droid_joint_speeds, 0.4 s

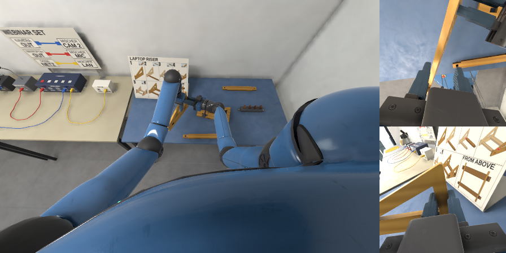R joints 16 11 74 79 -59 -84, 640 -178 143, 71 67 -22, 67 -73 -8, 21. L joints -33 39 72 0 -111 -5, 555 -94 203, 0 -1 -100, -62 -78 1, 44. Torso joints 724. Base. Camera 91 -20 851, 44 -14 -89, -31 -95 0

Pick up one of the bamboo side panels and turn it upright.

[0.05, 0.11, -0.28, 0.47, -0.20, -0.60, 1.00, -0.01, 0.08, -0.14, -0.02, 0.04, -0.17, 0.53, 0.000, 0.000, 0.000, 0.000]
